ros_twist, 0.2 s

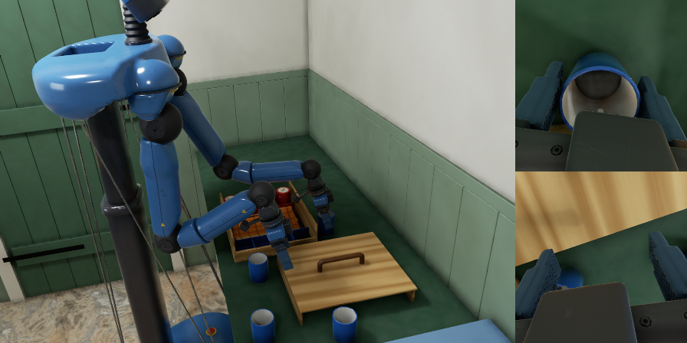R 383 -270 153, 26 -2 -97, -9 -100 0, 91. L 595 43 53, 26 -4 -97, -17 -99 0, 73. Base. Camera 231 -1323 955, 7 90 -44, 99 -12 -8

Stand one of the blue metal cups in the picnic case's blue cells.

right_twist: {linear: {x: 0.000, y: 0.000, z: 0.000}, angular: {x: 0.00, y: 0.00, z: 0.00}}
right_gripper: {position: 0.091}
left_twist: {linear: {x: 0.002, y: 0.000, z: -0.003}, angular: {x: 0.00, y: 0.00, z: 0.00}}
left_gripper: {position: 0.069}
cmd_vel: {linear: {x: 0.000, y: 0.000}, angular: {z: 0.00}}
